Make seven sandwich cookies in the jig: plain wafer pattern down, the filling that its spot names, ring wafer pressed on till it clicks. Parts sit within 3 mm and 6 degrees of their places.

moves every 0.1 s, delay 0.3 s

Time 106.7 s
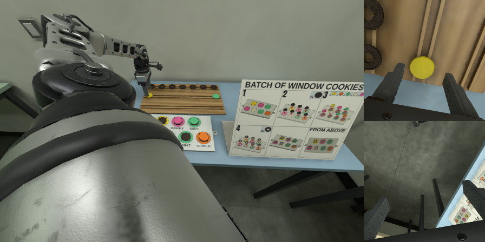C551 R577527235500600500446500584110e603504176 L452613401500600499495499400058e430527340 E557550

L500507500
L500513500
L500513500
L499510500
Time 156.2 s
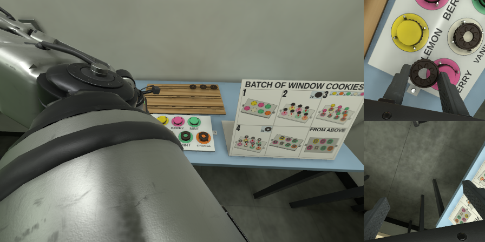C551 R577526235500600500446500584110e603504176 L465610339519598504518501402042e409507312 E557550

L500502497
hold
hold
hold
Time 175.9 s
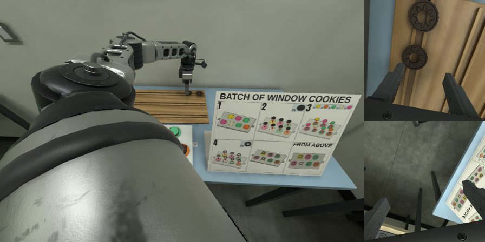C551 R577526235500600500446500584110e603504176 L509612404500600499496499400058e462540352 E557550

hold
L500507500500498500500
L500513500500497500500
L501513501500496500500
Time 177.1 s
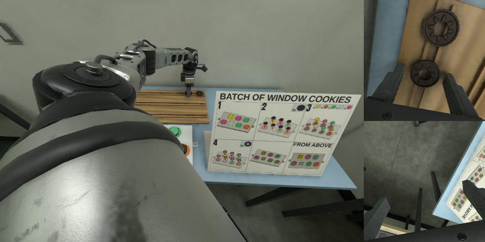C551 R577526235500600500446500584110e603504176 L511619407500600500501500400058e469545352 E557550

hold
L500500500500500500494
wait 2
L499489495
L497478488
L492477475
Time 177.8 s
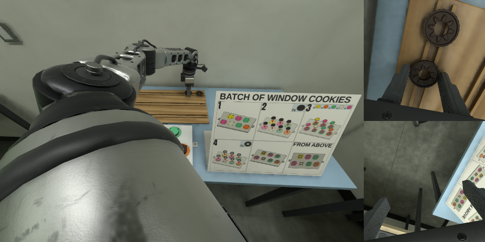C551 R577526235500600500446500584110e603504176 L511619407500600500501500400043e469545352 E557550

L489483460500501500500
L487491452
L486497449499501500500
L487500449
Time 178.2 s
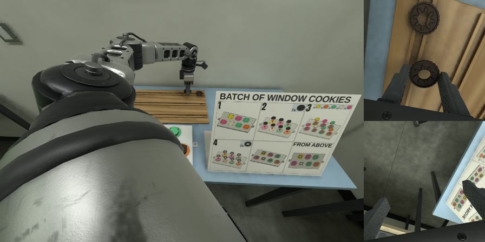C551 R577526235500600500446500584110e603504176 L509611399500600501501501400043e460540352 E557550

L487501449499501500500
L486501449
L486501449499501500500
L487501449
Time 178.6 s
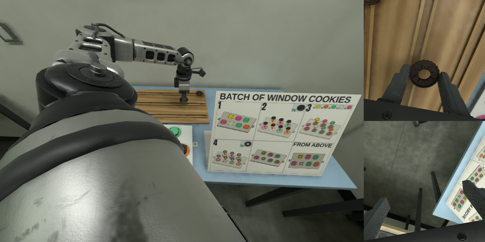C551 R577526235500600500446500584110e603504176 L503610377500600501499501400043e442533347 E557550

L487501449499501500500
L487502451499502500500
L487505454
L490508465
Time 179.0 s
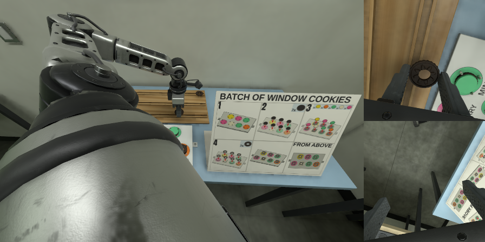C551 R577526235500600500446500584110e603504176 L497610355500600501498501400043e433527342 E557550

L494511477499501500500
L497508489
hold
L500500500
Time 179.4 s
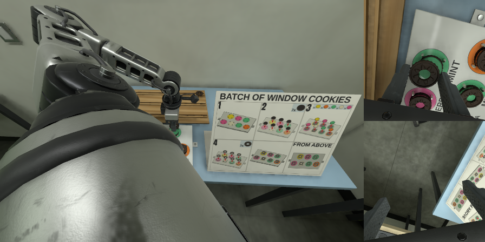C551 R577526235500600500446500584110e603504176 L492613337500600500496500400043e428523339 E557550

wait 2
L500504501
L500509500
L500509500
L501506500
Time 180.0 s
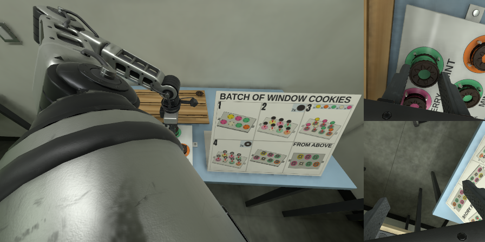C551 R577526235500600500446500584110e603504176 L491614336500600500496500400043e429523339 E557550

L501505500
L500504500
L499503500
L499503500
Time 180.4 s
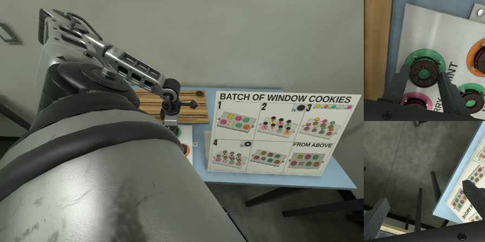C551 R577526235500600500446500584110e603504176 L492617336500600500496500400043e430525340 E557550

hold
hold
L500499500
L500496500
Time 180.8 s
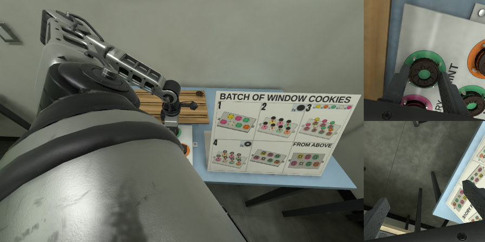C551 R577526235500600500446500584110e603504176 L492618336501600500496500400043e430525341 E557550

hold
L500498500
hold
hold
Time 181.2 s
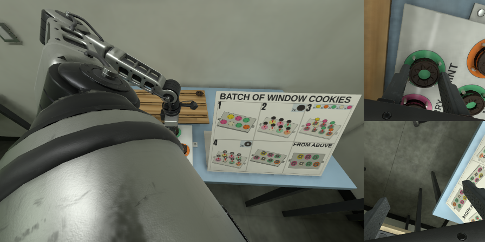C551 R577526235500600500446500584110e603504176 L492618336500600500496500400043e430525340 E557550

L500502500
L500504500
hold
L500501500
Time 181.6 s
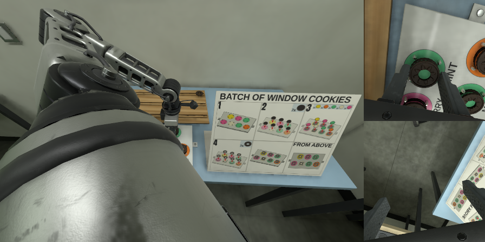C551 R577526235500600500446500584110e603504176 L492617336500600500496500400043e430525340 E557550

hold
hold
L500501500500500500515
hold
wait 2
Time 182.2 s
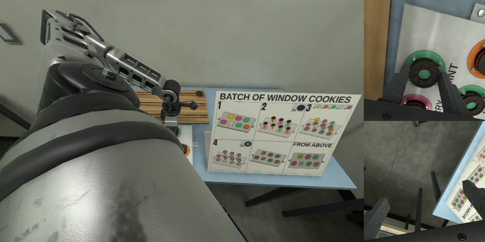C551 R577526235500600500446500584110e603504176 L492618336500600500496500400043e430525341 E557550

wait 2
L503489506
L507479514
L514480528
L520486540
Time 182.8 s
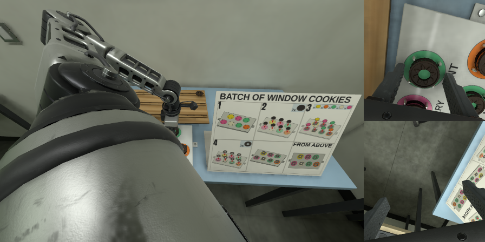C551 R577526235500600500446500584110e603504176 L492618336500600500496500400058e430525341 E557550

L524493547
L525498548
L525500548
L524500549501500500500
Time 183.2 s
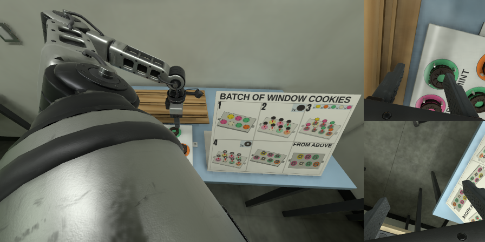C551 R577526235500600500446500584110e603504176 L497611347500600500496500400058e432526342 E557550

L524500549e532513513
L524500548e536513512
L525499549e538512510
L524501548e542512508
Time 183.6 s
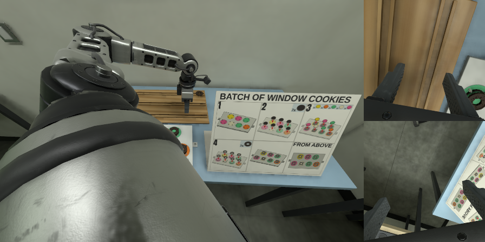C551 R577526235500600500446500584110e603504176 L508610368500600499496499400058e443534347 E557550

L523501547e546512506
L521503543
L517506535
L513510526
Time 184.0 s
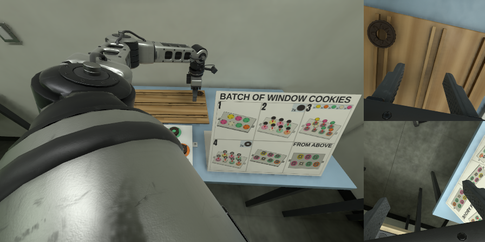C551 R577526235500600500446500584110e603504176 L519610390500600499496499400058e460539352 E557550

L507509515
L502504506
hold
hold
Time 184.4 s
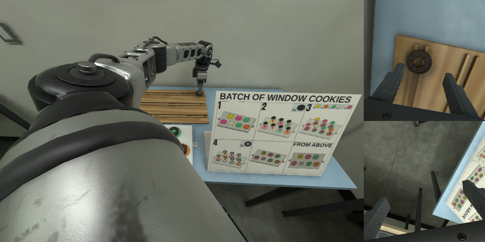C551 R577526235500600500446500584110e603504176 L527612405500600499496499400058e480543352 E557550

L499507500
L499513500500501500500
L500514500
L501511500500501500500
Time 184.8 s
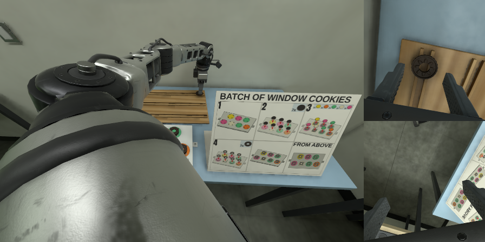C551 R577526235500600500446500584110e603504176 L527613406500600500495500400058e483544351 E557550

L500506500
L500503500
L500502500
hold
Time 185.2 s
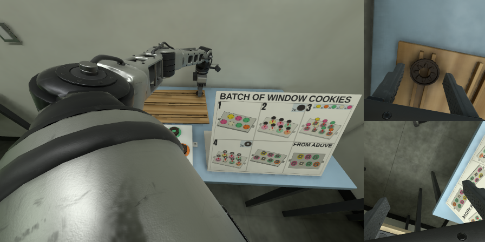C551 R577526235500600500446500584110e603504176 L527618406500600500494500400058e485546350 E557550

hold
L500500500500500500480
hold
hold
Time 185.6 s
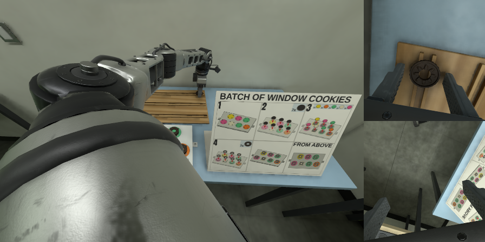C551 R577526235500600500446500584110e603504176 L527619406500600500494500400058e485547350 E557550

hold
L500500500500500500494
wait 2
L496488496
L491477491
L480478483
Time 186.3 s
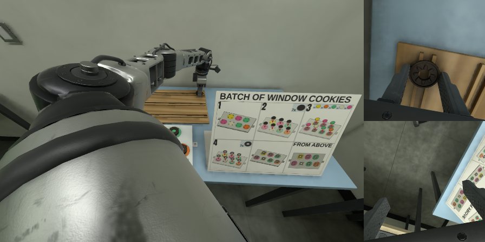C551 R577526235500600500446500584110e603504176 L527619406500600500494500400043e485547350 E557550

L471484474
L464491469
L461496465
L459499462
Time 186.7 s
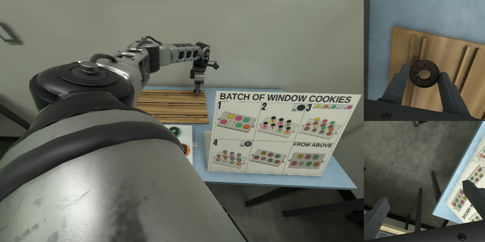C551 R577526235500600500446500584110e603504176 L521612401500600501494501400043e473543352 E557550

L459500462
L459501463499499500500
L459501463
L459500463
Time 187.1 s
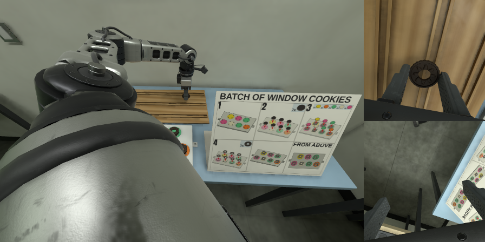C551 R577526235500600500446500584110e603504176 L504610385500600501494501400043e448536349 E557550

L459500463
L460500463
L460501463e473476472
L460501464
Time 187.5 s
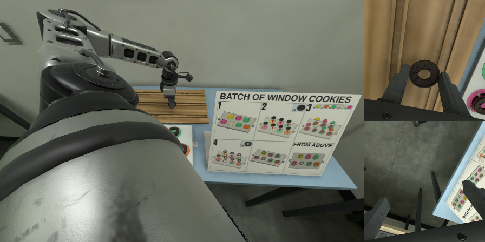C551 R577526235500600500446500584110e603504176 L486610369501600500495501400043e430525340 E557550

L460500464
L460501464
L461503465500499501500
L468507471e491485478
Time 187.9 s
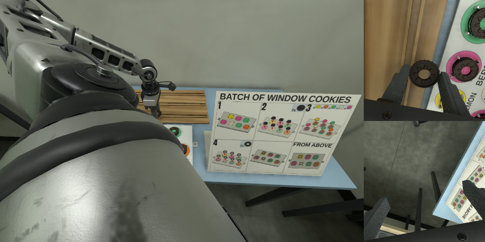C551 R577526235500600500446500584110e603504176 L469610353501600500495500400043e418513328 E557550

L479512480
L489510490499500500500
L496504497
hold
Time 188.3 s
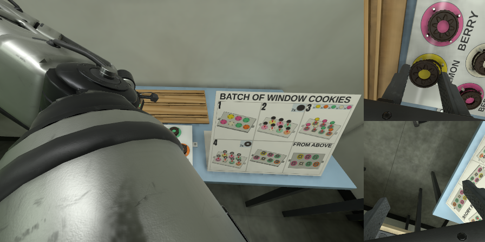C551 R577526235500600500446500584110e603504176 L454612339500600501496501400043e413503316 E557550

L500500500
hold
L500503500
L500507500
L500509500
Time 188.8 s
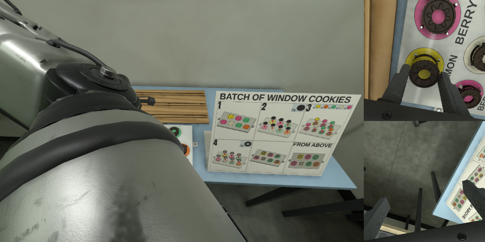C551 R577526235500600500446500584110e603504176 L452614338500600500496500400043e412503316 E557550

L500507500
L500505500
L500504500
L500504500
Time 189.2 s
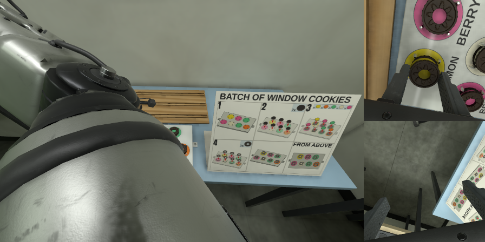C551 R577526235500600500446500584110e603504176 L452617337500600500496500400043e413504317 E557550

L500504500
hold
hold
L499500500
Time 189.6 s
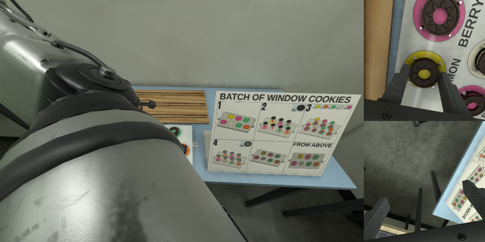C551 R577526235500600500446500584110e603504176 L452618338500600500496500400043e413505319 E557550

L499497500
L500496500
hold
hold
hold
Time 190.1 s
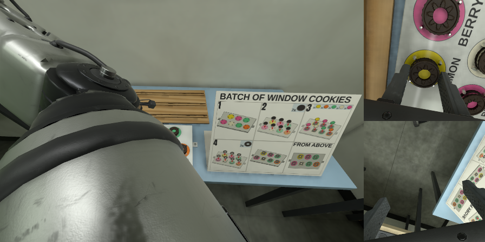C551 R577526235500600500446500584110e603504176 L452618337500600500496500400043e413505318 E557550

L500502500
L500504500
hold
hold
L500501500
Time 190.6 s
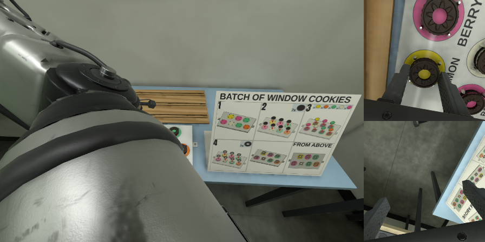C551 R577526235500600500446500584110e603504176 L452618337500600500496500400043e413505318 E557550

hold
L500501500500500500515
hold
hold
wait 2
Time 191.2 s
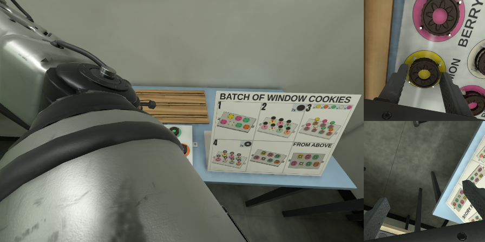C551 R577526235500600500446500584110e603504176 L452618337500600500496500400058e413505319 E557550

hold
L499490505
L499480512
L497480526500499500500e498494493
L496485539e500502501
L496492546e502510509
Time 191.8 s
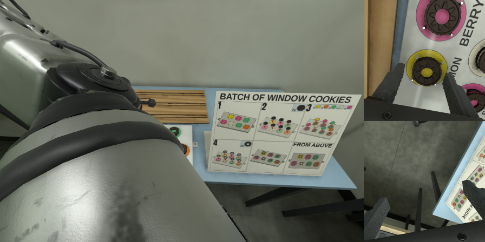C551 R577526235500600500446500584110e603504176 L451616339500600500496500400058e413504318 E557550

L496497549e504515515
L496500549e506517518
L496501549501499500500
L496502548
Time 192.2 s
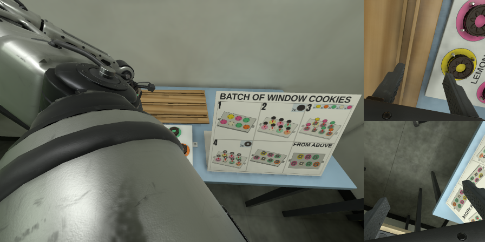C551 R577526235500600500446500584110e603504176 L450610356500600500496500400058e413504318 E557550

L496503544
L497506534
L498508523
L498506511
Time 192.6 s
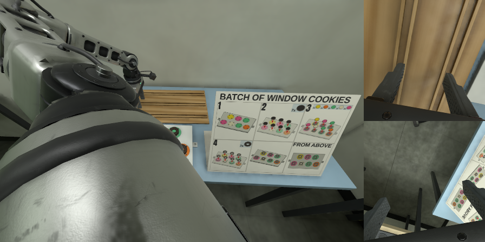C551 R577527235500600500446500584110e603504176 L448611377500600500497500400058e417512326 E557550

hold
hold
hold
L500506500
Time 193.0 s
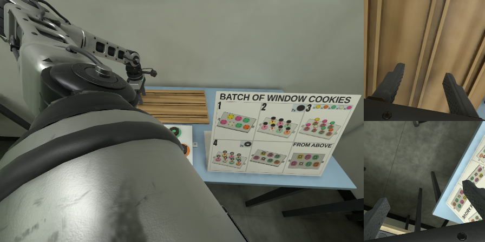C551 R577527235500600500446500584110e603504176 L447613386500600500497500400058e421517332 E557550

L500512500
L500514500
L500513500
L500510500500499500500
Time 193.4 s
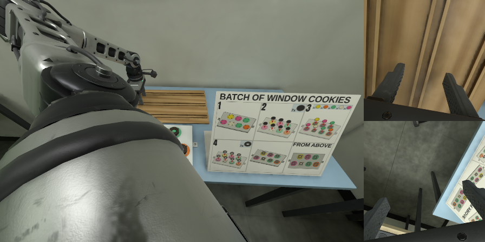C551 R577527235500600500446500584110e603504176 L447615386500600500497500400058e421518333 E557550

L500508500
L500505500
L500503500
hold
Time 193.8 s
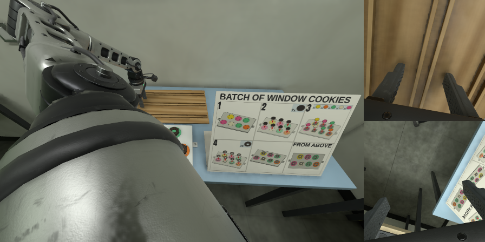C551 R577527235500600500446500584110e603504176 L447620386500600500498500400058e423520335 E557550

hold
L500500500500500500460
L500500500500500500460
L500500500500500500460
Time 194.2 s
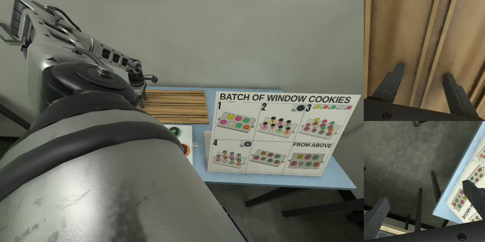C551 R577527235500600500446500584110e603504176 L447621386500600500498500400058e424520335 E557550

L500500500500500500486
hold
hold
L505499500
